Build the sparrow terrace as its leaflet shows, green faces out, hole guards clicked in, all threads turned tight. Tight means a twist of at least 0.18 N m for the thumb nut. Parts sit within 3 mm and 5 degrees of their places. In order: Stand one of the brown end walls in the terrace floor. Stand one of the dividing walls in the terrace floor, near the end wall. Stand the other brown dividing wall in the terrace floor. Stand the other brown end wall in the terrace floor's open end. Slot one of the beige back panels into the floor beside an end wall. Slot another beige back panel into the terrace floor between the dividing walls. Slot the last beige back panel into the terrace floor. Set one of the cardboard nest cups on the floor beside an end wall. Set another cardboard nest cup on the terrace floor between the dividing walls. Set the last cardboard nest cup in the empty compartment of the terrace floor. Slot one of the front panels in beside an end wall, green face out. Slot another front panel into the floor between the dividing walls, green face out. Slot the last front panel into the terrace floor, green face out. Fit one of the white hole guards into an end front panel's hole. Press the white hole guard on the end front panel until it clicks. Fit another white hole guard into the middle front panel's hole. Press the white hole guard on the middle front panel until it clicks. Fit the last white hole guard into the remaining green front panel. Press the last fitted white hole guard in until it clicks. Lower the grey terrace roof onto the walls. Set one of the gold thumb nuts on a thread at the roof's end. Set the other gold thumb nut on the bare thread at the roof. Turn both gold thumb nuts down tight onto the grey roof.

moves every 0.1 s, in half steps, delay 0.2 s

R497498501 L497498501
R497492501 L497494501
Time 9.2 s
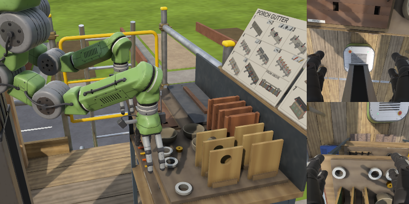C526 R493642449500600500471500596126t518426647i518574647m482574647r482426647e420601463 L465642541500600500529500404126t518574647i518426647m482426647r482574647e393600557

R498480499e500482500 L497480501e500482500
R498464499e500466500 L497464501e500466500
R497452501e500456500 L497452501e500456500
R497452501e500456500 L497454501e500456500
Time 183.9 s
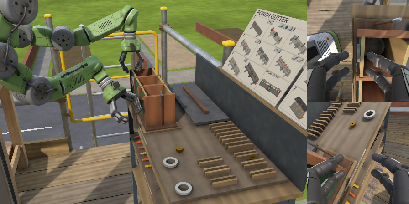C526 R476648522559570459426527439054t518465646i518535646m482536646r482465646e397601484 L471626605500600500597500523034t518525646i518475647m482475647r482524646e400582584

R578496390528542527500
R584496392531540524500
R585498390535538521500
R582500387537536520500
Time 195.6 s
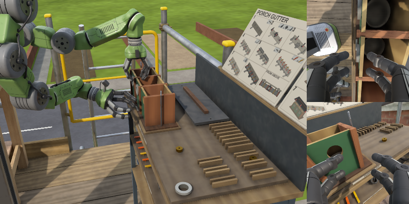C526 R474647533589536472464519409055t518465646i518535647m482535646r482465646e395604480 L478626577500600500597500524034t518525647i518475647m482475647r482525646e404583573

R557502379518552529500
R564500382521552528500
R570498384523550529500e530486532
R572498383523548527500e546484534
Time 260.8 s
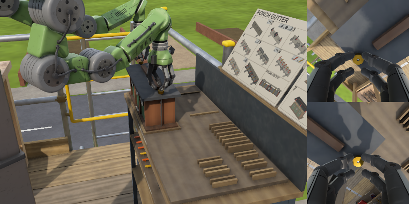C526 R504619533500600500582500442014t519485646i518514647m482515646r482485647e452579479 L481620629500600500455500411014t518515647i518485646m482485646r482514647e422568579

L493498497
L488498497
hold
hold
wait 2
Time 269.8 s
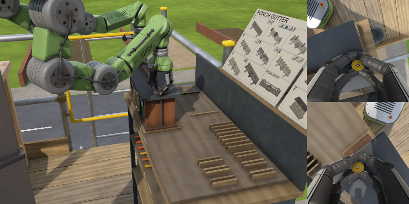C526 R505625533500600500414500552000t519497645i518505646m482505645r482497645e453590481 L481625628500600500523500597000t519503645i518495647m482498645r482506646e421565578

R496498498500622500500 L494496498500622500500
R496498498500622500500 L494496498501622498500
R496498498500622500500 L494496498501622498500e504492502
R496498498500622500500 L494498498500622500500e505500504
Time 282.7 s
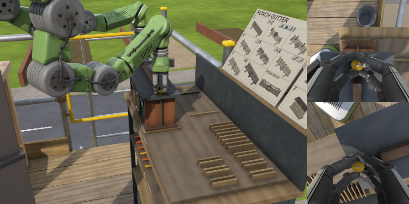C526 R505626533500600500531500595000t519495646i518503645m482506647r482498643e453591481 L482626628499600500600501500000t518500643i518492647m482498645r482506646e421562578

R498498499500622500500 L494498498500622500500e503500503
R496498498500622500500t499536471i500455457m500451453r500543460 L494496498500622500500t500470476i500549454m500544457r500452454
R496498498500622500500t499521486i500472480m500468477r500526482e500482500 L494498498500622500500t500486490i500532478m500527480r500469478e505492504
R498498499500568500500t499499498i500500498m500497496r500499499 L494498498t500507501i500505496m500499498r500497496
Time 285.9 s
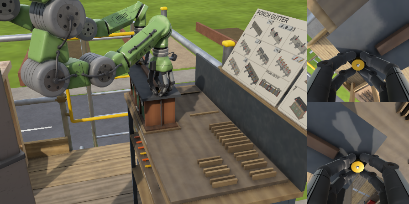C526 R505626533500600500580500440005t519490647i518511647m482510647r482489647e452583479 L482626628499600500467500406005t518510647i518489647m482490647r482511646e422571579

Rt500504500i500495500r500505500 Lt500496500i500505500m500505500r500496500
Rt500512494i500483492m500483491r500517492 Lt500497500r500496500
R496500498500528500500t500521488i500471482m500470481r500529482 L494500498500528500500t500485492i500522488m500522488r500479489
R496500498500574500500t500522487i500469480m500468479r500531480 L494500498500574500500t500473483i500537473m500537473r500464475
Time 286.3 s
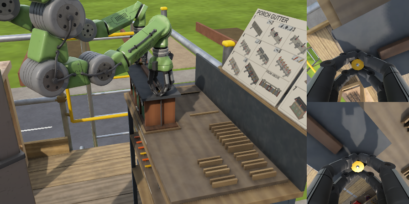C526 R505625533500600500586500450000t519494647i518507647m482506648r482493647e451582479 L481625628500600500478500402000t518506647i518493647m482494647r482508647e422572579

R498500499500608500500t500525485i500465476m500464475r500535476 L494498498500608500500t500467476i500545462m500545462r500456464
R498500499500620500500t500529481i500461470m500460469r500539470 L494498498500622500500t500467475i500546460m500545460r500455462
R496498498501622498500t499532477i500457464m500456463r500543464 L494498498500624500500t500464471i500549453m500547454r500452455
R496498500501622498500t499535473i500454458m500454457r500545459e508510508 L494496498500622500500t500462467i500552447m500549448r500450449e504488506
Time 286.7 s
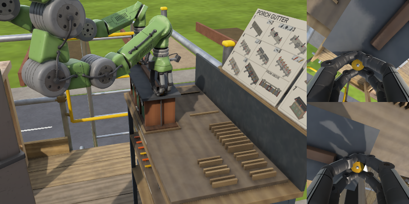C526 R505626533499600500545500411000t519495646i518505646m482504646r482496646e452584479 L481626628500600500429500430000t519503646i518494646m482497646r482506646e421571579

R497498501500622500500t499538468i500451451m500451450r500548452e506500507 L494496498500622500500e507490505
R498498499500622500500t500539467i500450448m500449447r500549449 L494496498500622500500
R498498499500622500500 L494498498500622500500t499463468
R498498499498622499500 L494498498500622500500t499463469
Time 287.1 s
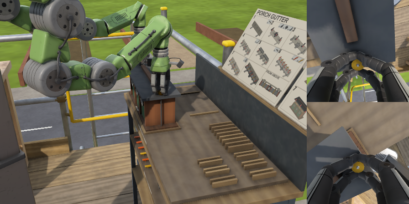C526 R505626533500600500448500414000t519497645i518505646m482504646r482496645e453588480 L481626628500600500403500523000t519502645i518494646m482497645r482506646e421570578

R498498499498622499500 L494496498500622500500
R498498499500622500500 L494496498500622500500t500463469
R496498498500622500500t499538468r500547451 L494496498500622500500
R496498498500622500500 L494496498500622500500
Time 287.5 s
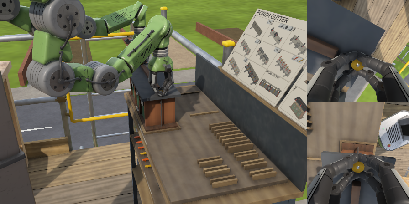C526 R505626533500600500403500476000t519497645i518505646m482504646r482498644e453591481 L481626628500600500447500585000t518502645i518494646m482497645r482506645e421569578

R496498498500622500500 L494496498500622500500
R496498498500622500500m500448446 L494496498500622500500
R496498498500622500500 L494498498500622500500
R496498498500622500500 L494496498500622500500
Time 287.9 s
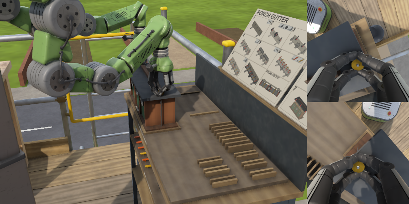C526 R505626533500600500420500561000t519497645i518505646m482505647r482498644e453591481 L482626628500600500534500594000t519502645i518494646m482497645r482506645e421566578

R496498498500624500500m500448445 L494496498500622500500
R496498498500622500500 L494496498501622498500e504488502
R497498501500622500500 L494498498501622498500e504498502
R497498501500622500500 L493498497500622500500
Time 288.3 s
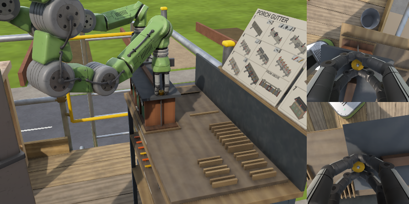C526 R505626532500600500509500600000t519497645i518505646m482506647r482498644e453591481 L482626628500600500598500522000t519502645i518494646m482497645r482506645e421562578

R498498499500622500500 L493500497499622502500e505496504
R498498499500622500500 L494500498500622500500e505500504
R498498499500622500500t500534472i500453455m500451452r500544458 L494498498500622500500t499467474i500548455m500545456r500453457e505500504
R496498498500624500500t500513490i500475481m500472479r500523483 L494498498500624500500t499487489i500528480m500524481r500474481
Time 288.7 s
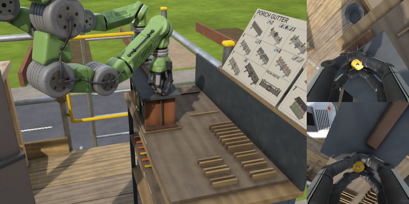C526 R505626533500600500583500556000t519498644i518504645m482506647r482498644e453591481 L482626628500600500578501438000t519502645i518494646m482497645r482506645e421562578

R496498498500576500500t499486501i500508498m500507497r500489500 L494498498500570500500t499516502i500495498m500489500r500507499
R496498498500492500500t499476503i500521501m500520500r500476503 L494498498500476500500t500526504i500481500m500475503r500520501
R496498498500430500500r500476504 L494498498500406500500t500522504i500481501
R496498498500410500500t500486502i500517503r500480504 L494498498501384498500i500483502m500481503
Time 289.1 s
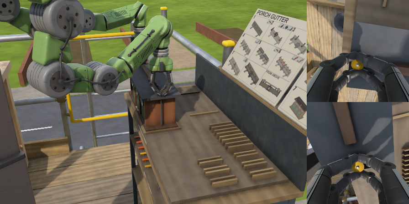C526 R505626533500600500600500505000t519493644i518506644m482509645r482497642e454591481 L482626628500600501538501408000t518507643i518493645m482496643r482508644e421562578

R496498500501408498500t500496501i500507501r500492501 L492500499501382498500i500493500m500492500
R496498500501408498500t500499500 L492500499500382500500i500498500m500498500
R496498500500408500500 L494498498500382500500
R496498498500408500500e504478502 L494498498501382498500
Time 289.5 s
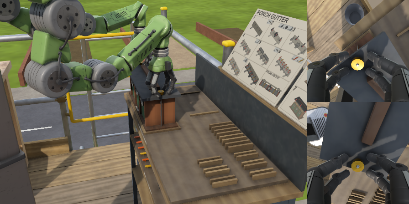C526 R505626533500600500576500564035t518474647i518525647m482525647r482474647e453588480 L481626628500600501594501467035t519525647i518474646m482474646r482525646e421565578

R503500499500418500500 L494498498501380498500
R512500498500436500500 L494498498500380500500
R517500496500458500500 L494498498500382500500
R519498497501476498500e518504510 L494500498500382500500e506496502
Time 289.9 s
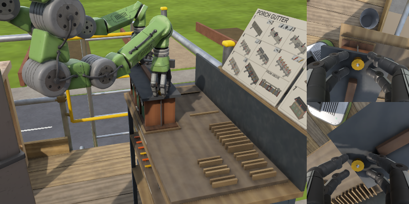C526 R506626533500600500524500597035t518475646i518526647m482525647r482474647e452585479 L481626628500600501586500551035t519525647i518475646m482475647r482525646e421568578

R512500498501490498500 L494500498500382500500
R503500499 L494498498500382500500
L494496498501380498500
L494498498501382498500
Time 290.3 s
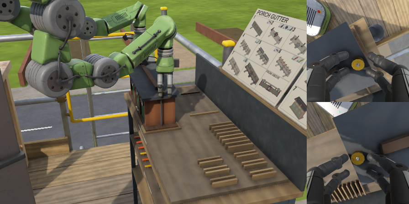C526 R509626532500600500508500600035t518475646i518526647m482525647r482474647e454584480 L482626628499600500516500599035t519525647i518475646m482475647r482525646e422569578

L493500497500382500500
L494498498500382500500
L494498498500382500500
L494498498500382500500
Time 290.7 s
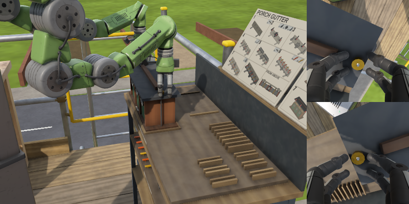C526 R509626532500600500508500600035t518475646i518526647m482525647r482474647e454584480 L481626628500600500435499576035t519525647i518475646m482475647r482525646e422571578

L494498498500380500500
Ri500499500 L494498500501382498500
L494498500501382498500
L493500497500382500500
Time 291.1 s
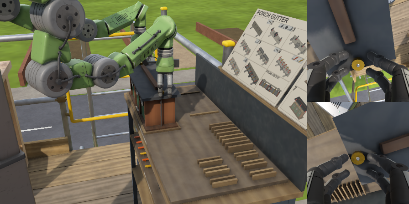C526 R509626532500600500508500600035t518475646i518526647m482525647r482474647e454584480 L482626628499600500400499498035t519525647i518475646m482475647r482525646e422572579

Rm500501500 L491496501500396500500
L482498506500424500500
L476498510501454498500
L476500510501476498500
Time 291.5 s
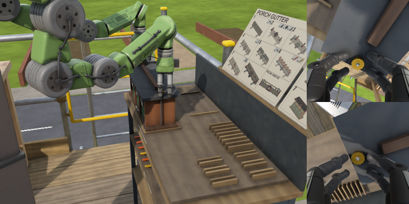C526 R509626532500600500508500600035t518475646i518525647m482525647r482474647e454584480 L480626629499600500435500424035t519525647i518475646m482475647r482525646e421573579

L481502505500490500500
Ri500500499
hold
Ri500501500 L494498498500500500500
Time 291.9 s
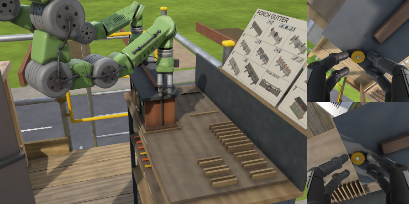C526 R509626532500600500508500600034t518475646i518525647m482526647r482474647e454584480 L478626631500600500444500417035t519525647i518475646m482475647r482525646e420575580

hold
Rt500505500i500495501m500494500r500506500 Lt500494500i500505500m500506500r500495500
R497498501t500511500i500489500m500489500r500511500 L496498500500502500500t500489500i500511500m500511500r500490500
R497498501500502500500t500505499i500492498m500492498r500508498 L496496500501504498500t500494498i500508498m500508498r500492498
Rt500519493i500472488m500472488r500528488 L494496498501504498500t500480492i500528488m500528488r500472488
R496500498500504500500t500532481i500456471m500457471r500543471 L494498498500504500500t500468481i500543472m500542472r500458473
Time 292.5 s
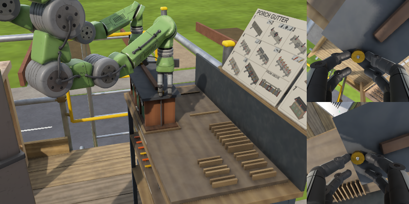C526 R509626532500600500509500600022t518481647i518519647m482518646r482482646e455584481 L478626631500600500443500418022t519519647i518481647m482483646r482518646e420575580

R496498498t500541472i500448457m500453460r500547460 L494496498500504500500t500460474i500552459m500546462r500455463
R496498498500504500500i500449459m500462468r500538468 L494496498m500537468r500463469
R496496498500504500500i500448459m500462469r500538469 L496496498500504500500m500538469r500463470
R495496496500518500500t500539474 L497496501500518500500i500551460m500537470r500464471
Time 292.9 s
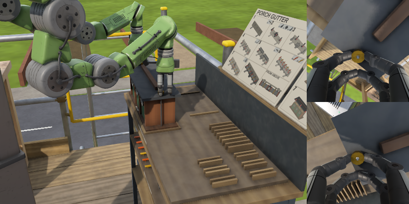C526 R509626532500600500510500599017t518484645i518517645m482505640r482496640e455585481 L478626631500600500441500419017t519516645i518483645m482496640r482505640e420575580

R496496494500542500500i500448458r500538468 L499496502501542498500t499462476i500550462m500536471r500464473
R495496491500560500500 L500496504501560498500t499463476r500465473
R493496491500566500500 L503496503500566500500t500463477i500549463m500535472
R491496490500566500500i500449460r500538469e502504501 L505496504500566500500
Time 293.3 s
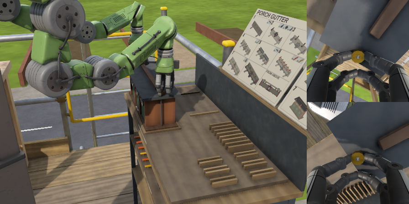C526 R509626531500600500531500595017t518484645i518517645m482505640r482496640e454586480 L478626632500600501426501433017t518516645i518483645m482496640r482505640e420574580

R490496492498568499500e502500501 L506496502500566500500t500464477i500549464m500535473r500466474
R492496494500554500500t501538475m500462469e504498502 L502496501500552500500
R494496498500526500500 L498496499501526498500t499464478i500548465m500534474r500466475
Rt502538476i500449461m500463470r500537470
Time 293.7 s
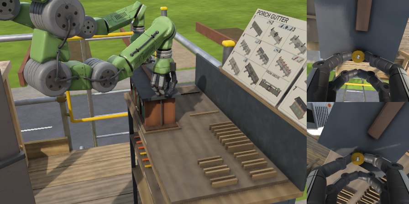C526 R508626529500600500571500570017t517484645i518517645m482505640r482496640e453587479 L480626633500600500403500475017t519516645i518483645m482495641r482505640e421569581

hold
L494496498500500500500
Rt500537476i499450462m500464471r500536471 Lt499465479i500547467m500534475r500467476
Lm500533475
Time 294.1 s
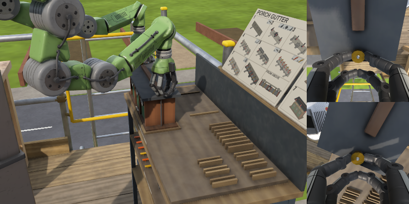C526 R508626529500600500575500566017t518484645i518517645m482505640r482496641e453587479 L481626633500600501402500481017t519516645i518483645m482495641r482504641e421568581

R496496498500512500500t500537477i499451463m500464472r500536472 L496496498500510500500r500468476
R494496498500528500500 L499496497500528500500m500533475
R493496497500530500500 L501496498500532500500t499466480i500546468m500533476r500468477
Re504496502 L499496497500520500500e507482503
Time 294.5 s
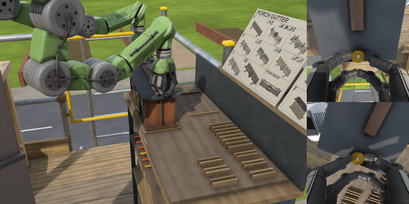C526 R507626529500600500581500559017t518483645i518517645m482505641r482496641e453588479 L481626633500600501401500489017t519516645i518483645m482495641r482504641e422567581

hold
Ri499451464m500465472r500535472 L494496498
Rt501536478i499451465m500465473
Ri499452465r500535473
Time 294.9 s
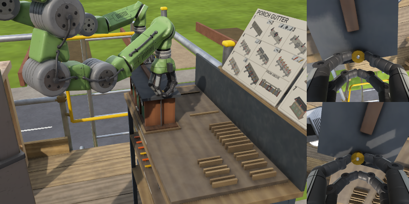C526 R507626529500600499584500554017t518483645i518517645m482505641r482496641e453587479 L481626633500600501400500498018t519517645i518483645m482495641r482504641e422567581

Ri499452465
R497494501 Li501545469m500532476r500469477
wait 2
R494494498502520501500i499452465r500534473 L499496497501526498500
R493494497502534501500i499452465 L502496496501554498500
R494494498500526500500i499452465 L504496495500566500500
R496494500500512500500i499452466m500466474 L505496493500568500500
Ri498452466 L503496493500568500500
